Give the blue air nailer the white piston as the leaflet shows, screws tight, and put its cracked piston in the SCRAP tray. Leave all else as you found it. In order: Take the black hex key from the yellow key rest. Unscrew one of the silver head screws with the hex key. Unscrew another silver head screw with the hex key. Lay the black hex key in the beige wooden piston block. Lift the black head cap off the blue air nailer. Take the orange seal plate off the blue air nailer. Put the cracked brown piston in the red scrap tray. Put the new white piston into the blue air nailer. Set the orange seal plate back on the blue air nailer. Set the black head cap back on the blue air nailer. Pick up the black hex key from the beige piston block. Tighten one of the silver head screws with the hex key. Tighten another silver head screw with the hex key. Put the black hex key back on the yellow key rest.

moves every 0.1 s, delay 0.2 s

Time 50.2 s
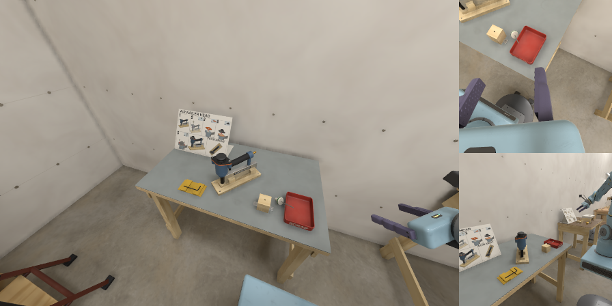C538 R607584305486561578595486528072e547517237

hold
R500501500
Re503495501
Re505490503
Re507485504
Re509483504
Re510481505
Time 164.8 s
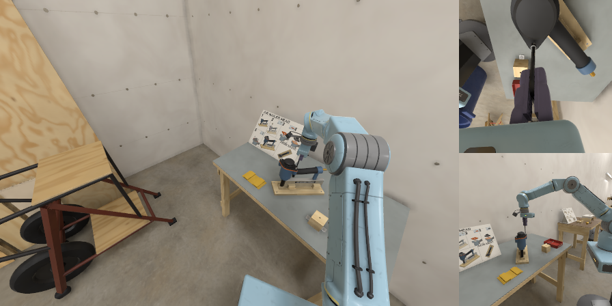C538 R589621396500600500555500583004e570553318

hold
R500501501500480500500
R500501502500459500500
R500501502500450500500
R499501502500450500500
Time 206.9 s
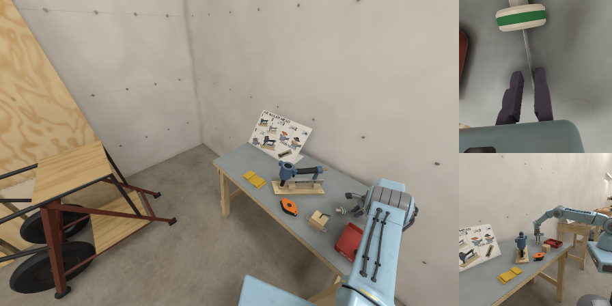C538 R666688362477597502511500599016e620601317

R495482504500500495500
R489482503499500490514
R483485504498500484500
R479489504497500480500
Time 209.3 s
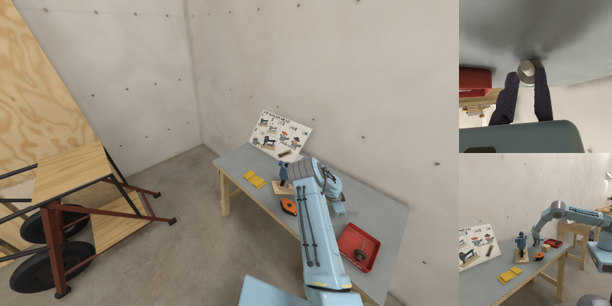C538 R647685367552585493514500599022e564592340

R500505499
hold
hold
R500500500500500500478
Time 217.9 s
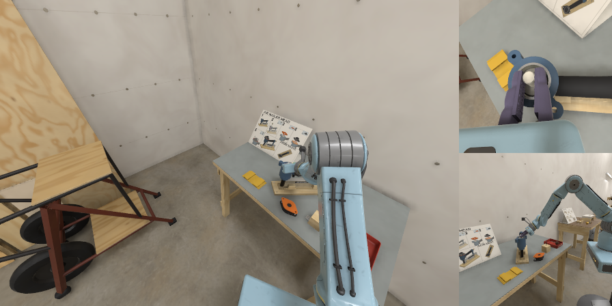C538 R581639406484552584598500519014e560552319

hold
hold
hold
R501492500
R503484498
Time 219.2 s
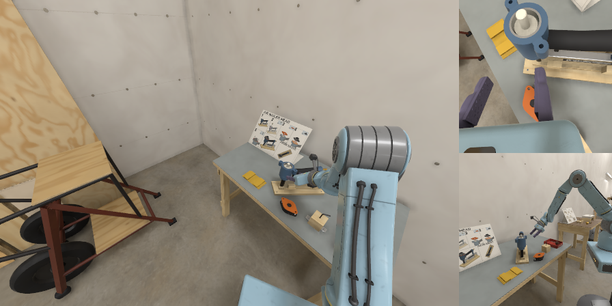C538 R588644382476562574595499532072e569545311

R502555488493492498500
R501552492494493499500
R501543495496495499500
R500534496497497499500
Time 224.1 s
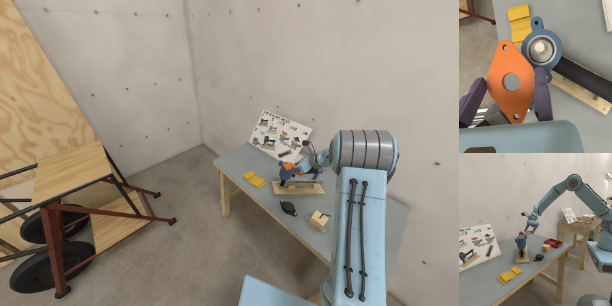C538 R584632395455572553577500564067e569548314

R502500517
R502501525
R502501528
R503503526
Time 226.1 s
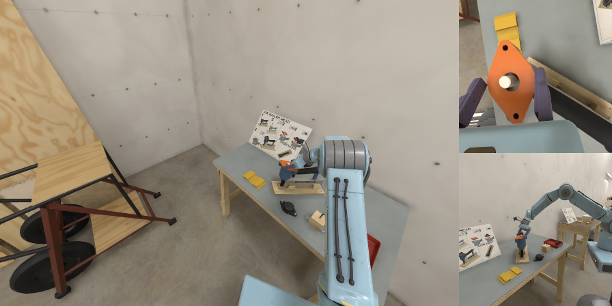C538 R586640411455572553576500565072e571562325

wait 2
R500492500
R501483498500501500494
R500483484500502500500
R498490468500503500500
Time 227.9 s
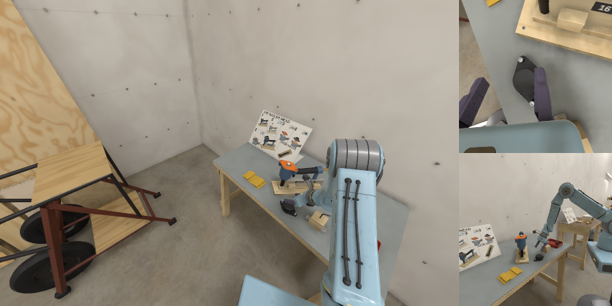C538 R588671376467572562589501546066e575559322

R500513500
hold
hold
hold
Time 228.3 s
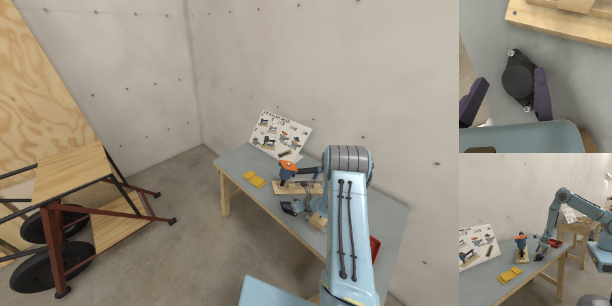C538 R588679375468571562589500545066e578567327

R499505499500500500497
R498509499500501499497
R498510499
R498509499500500500500
R498508499
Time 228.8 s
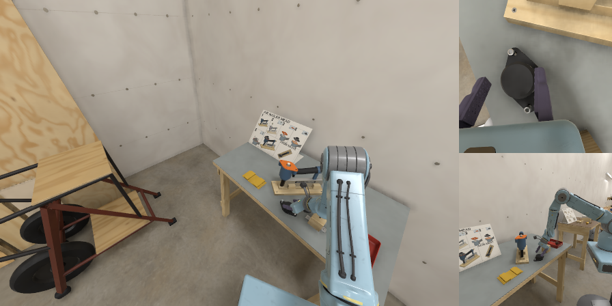C538 R587682375469572562590500544063e577570328

R498507499
hold
R499501500
hold
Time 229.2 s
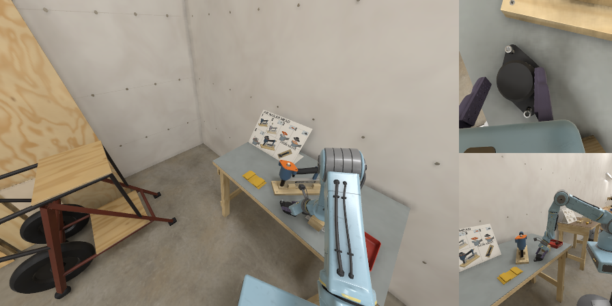C538 R587685374469572562589500545063e577572329

R500500500500500500460
R500500500500500500460
R500500500500500500460
R500500500500500500490
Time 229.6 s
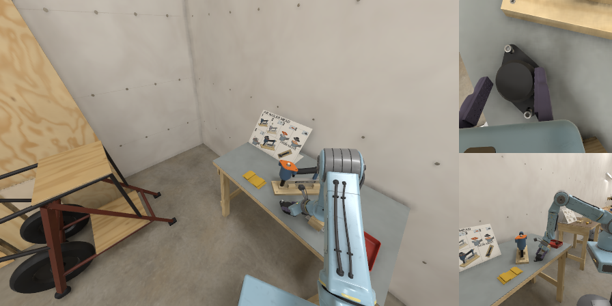C538 R587685374469572562589500545056e577572330

R500500500500500500490
R500500500500500500490
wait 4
R501496500
R501492500
R500487500
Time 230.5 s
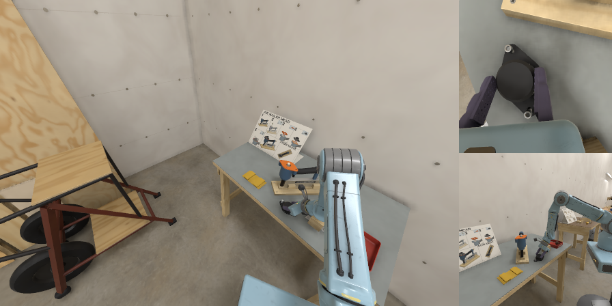C538 R587685374469572562589500545052e577572330

R499484500
R499477501
R499469502
R498461504500499500500
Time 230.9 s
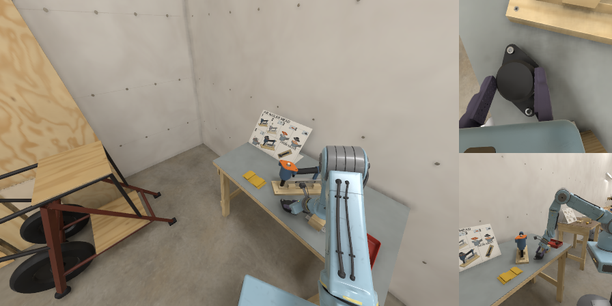C538 R587680374469572562589500545052e577568327

R496455506500497500500
R495451508500497500500
R495448510500497500500
R495448511500497501500
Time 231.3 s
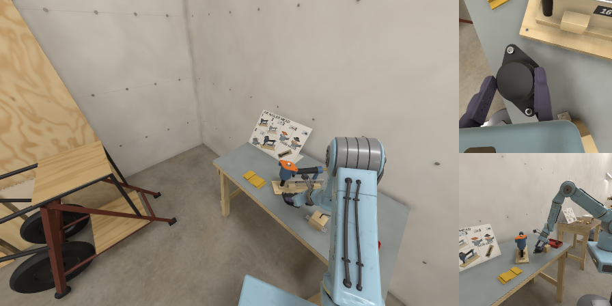C538 R586664376468572562589500547052e573555319

R495447512500496501500
R495449515500496500500
R497453520500496500500e487487488
R500464528500497500500
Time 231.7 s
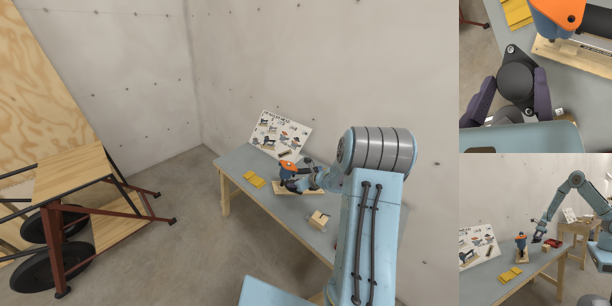C538 R583641380464572560586500551052e569543308

R503476534500497500500
R504488531
R504496523500498500500
R502499512
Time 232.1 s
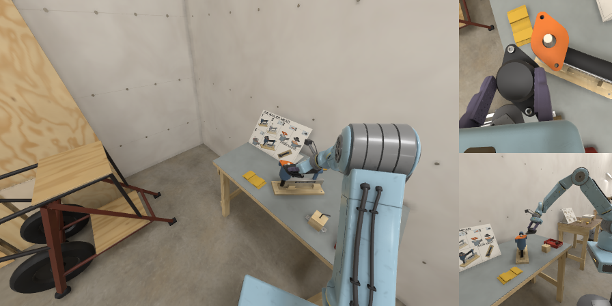C538 R583625391462572558583500555052e565541307

hold
R500500500
R500500500
R500500502
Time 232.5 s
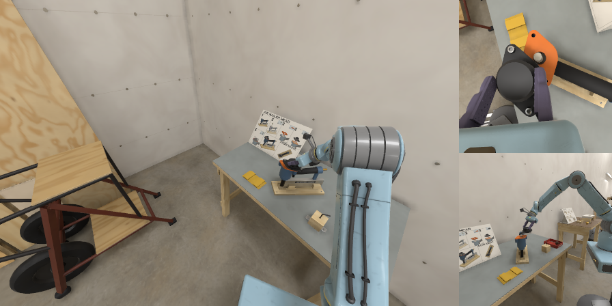C538 R584624398461572557582500557052e566544311

R501500509500501500500
R502500517
R502502524500501500500
R502504524
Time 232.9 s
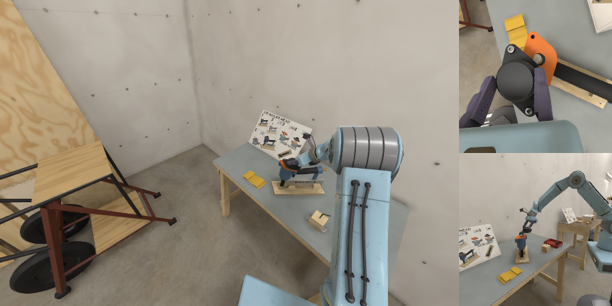C538 R584624399461572557583500556052e566545312

R501510516500501500500
R501515507
R500513501
R500509500
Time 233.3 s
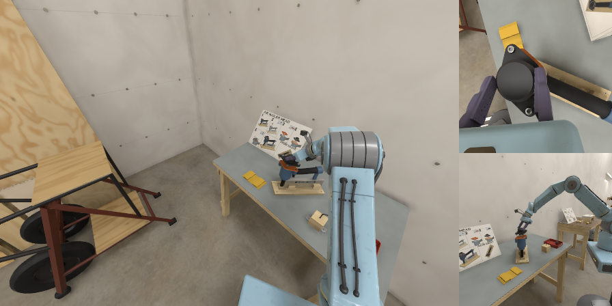C538 R585626408462572557583500555052e566552318

R500506499
R500505499
R500505500
R501505500
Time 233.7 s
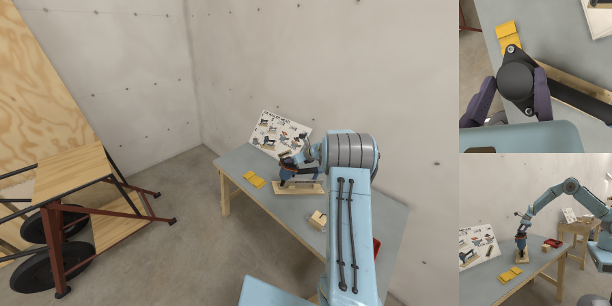C538 R585631409462572558583500555052e567554319

R501504500
R500503500
R500502500
hold
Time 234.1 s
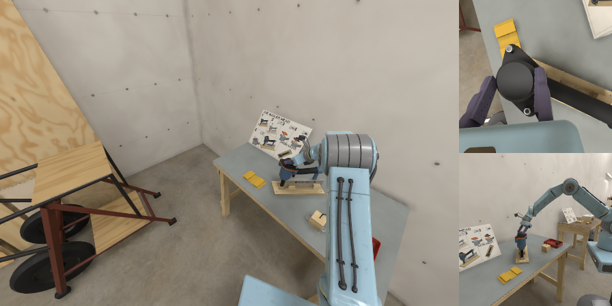C538 R585633409462572558583500555052e568555320

hold
R500501500500500500513
hold
R500500500
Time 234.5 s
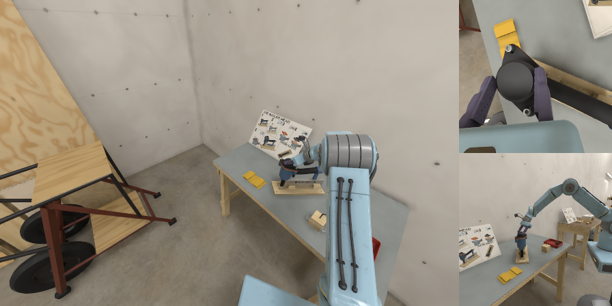C538 R585634409462572558583500555052e568555320

hold
hold
hold
R502495502
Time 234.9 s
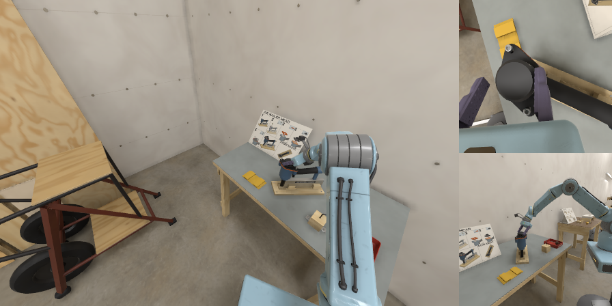C538 R585634409462572558583500555066e568555320

R504489501
R507483494499499498500
R509482484497497495460
R514490470495493491460
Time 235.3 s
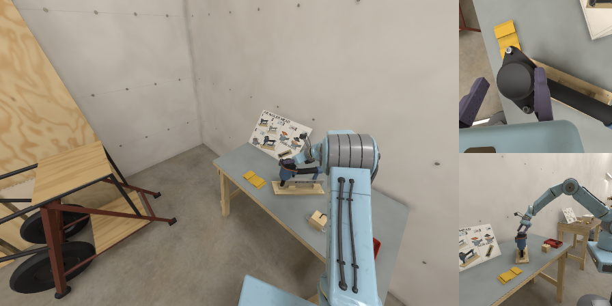C538 R587629408462573557583500556066e568553319

R519501458492491487460
R522513454491489485463
R520522455490488486500
R519530458490488487500
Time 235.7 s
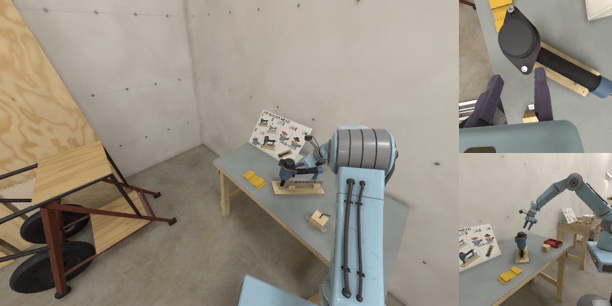C538 R593628395469582547576492564037e567547314

R519534460490488487500
R518536461489488487500
R517536462489488488500
R517535461488487488500
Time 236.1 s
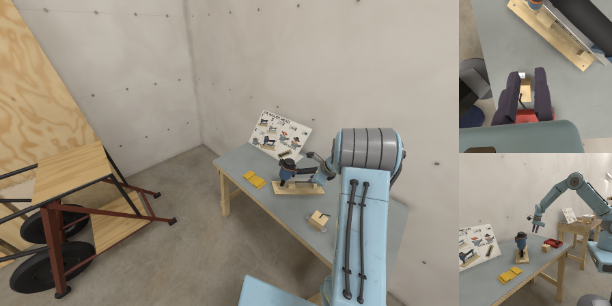C538 R601641377479593530562488578020e568546312

R518535461488487489500
R516532464489488491500
R515528468490490492500
R512522475492492494500
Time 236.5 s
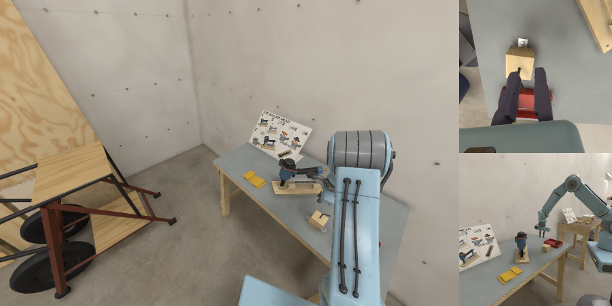C538 R610658359493599510542494590020e569550316

R507516483494494496500
R504508491497497497500
hold
hold
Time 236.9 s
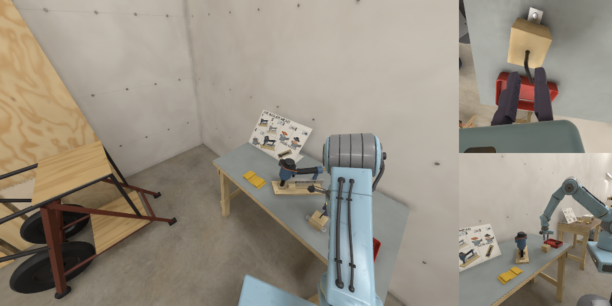C538 R614665351500600501534500594020e569554319

hold
R500506500
R500513499
R500518498
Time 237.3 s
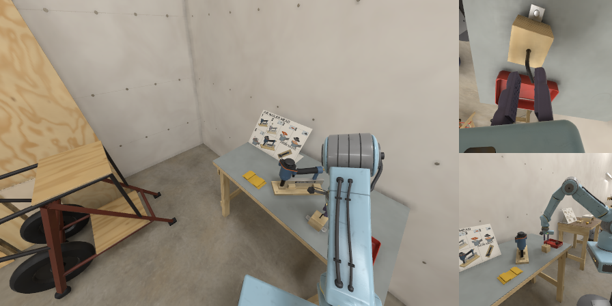C538 R614666351500600500534500594020e569554320

R499518497
R500514497
R500510498
R499508498
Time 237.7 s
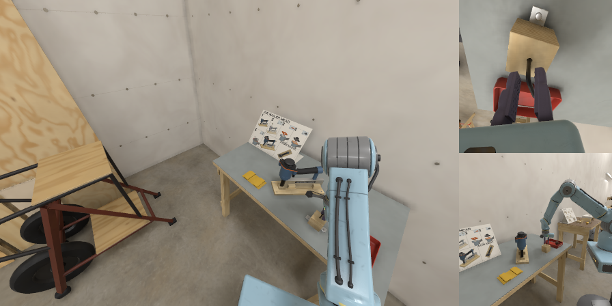C538 R613673350500600500534500594020e571557321

R498508498
hold
R500501499
hold
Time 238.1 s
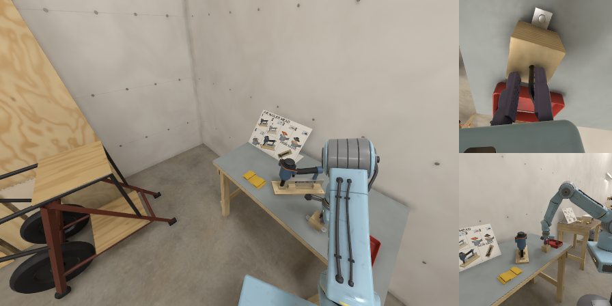C538 R613676349500600500534500594020e573559323

R500500500500500500480
hold
hold
hold
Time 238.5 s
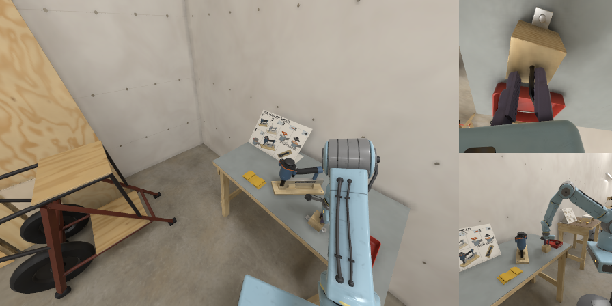C538 R613676349500600500534500594017e573559323

hold
hold
hold
hold
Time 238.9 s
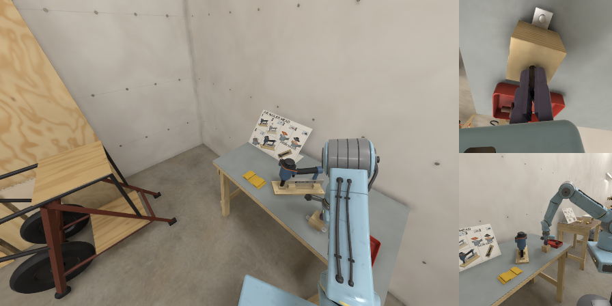C538 R613676349500600500534500594004e573559323

R500493500
R500484500
R500475500
R500472500
R500475500
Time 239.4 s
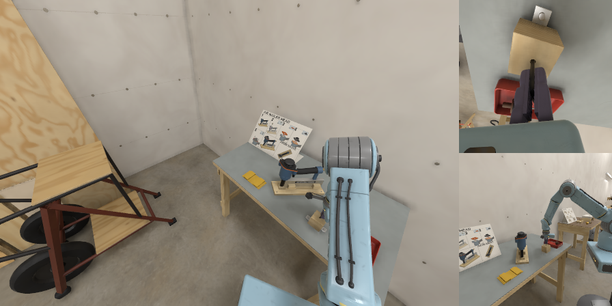C538 R613670349500600501534499594004e571556320

R500479500
R499480501499498501500
R498479504499495500500
R492475514500483500500
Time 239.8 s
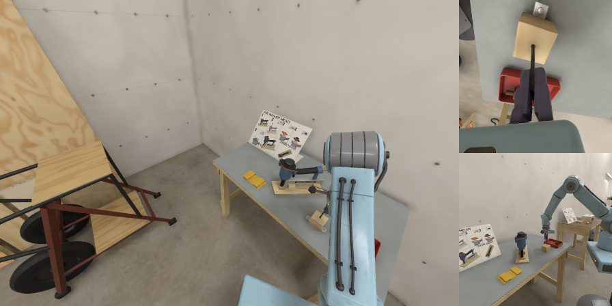C538 R613661349500600500533500594004e568551317

R485472524500469500500
R480470531500460500500e492491492
R479469534500457501500e494493493
R478468535500455501500
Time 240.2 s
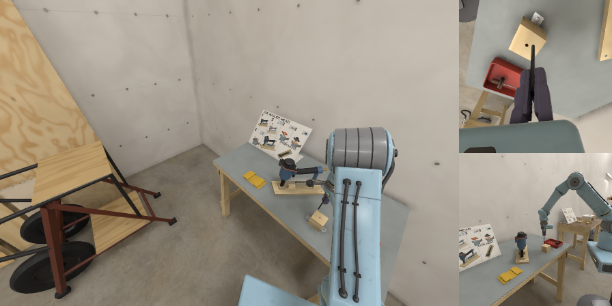C538 R608650356500600500501500600004e565546313

R478467535501455501500
R478468535501455501500
R478468535500455500500
R478468535500455500500
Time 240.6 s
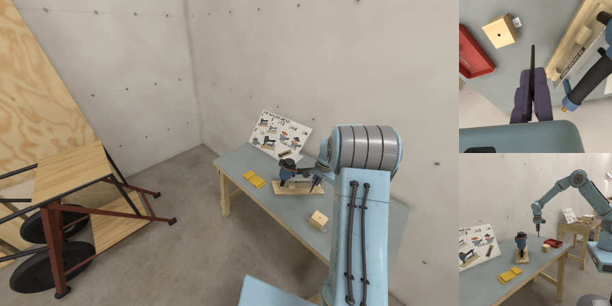C538 R599635371500600500438500579004e564544310

R478468535500455501500
R479468535501455501500
R478469535501455501500
R477470535500455501500
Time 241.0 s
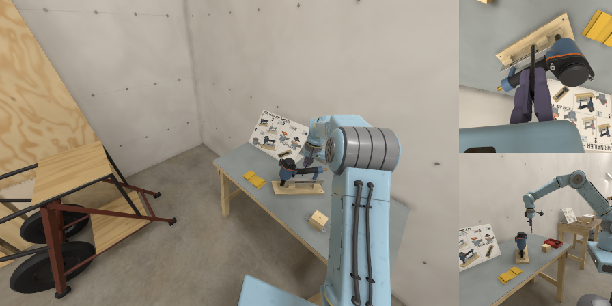C538 R589621386500600499402500521004e565545312

R478474534500455501500
R479484533500455501500
R480496531500455501500
R483513527500458501500
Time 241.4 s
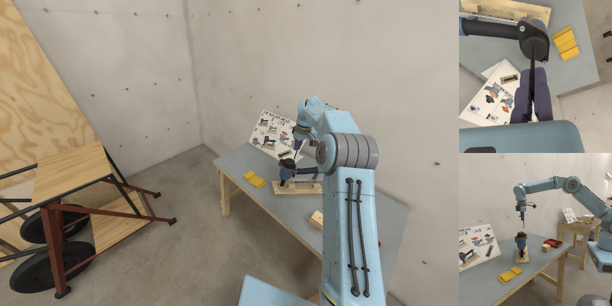C538 R579608401500600500411500455004e566553319

R486526522501463501500
R490528514501474500500
R495522508500485500500
R498512503
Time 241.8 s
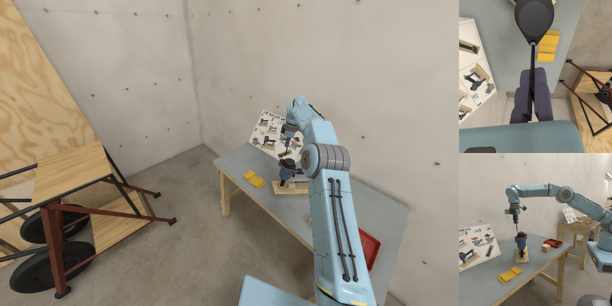C538 R572614411499600500450499413004e566568330

R500505501500498500500
hold
hold
R499500500
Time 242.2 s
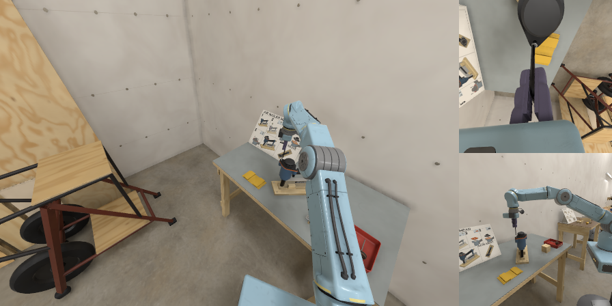C538 R572619413500600500459500409004e565572332

R498500499501501500500
hold
R500500500500500500500
hold
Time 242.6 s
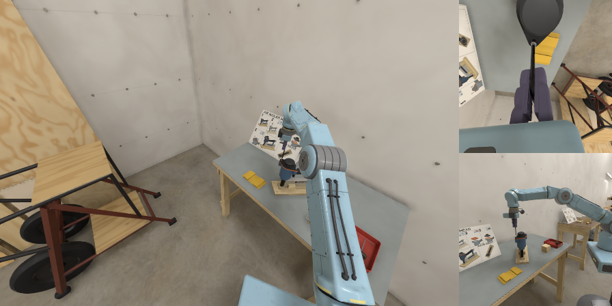C538 R571619412500600501458500409004e565570331

R500500500
hold
R500502500
R500505500
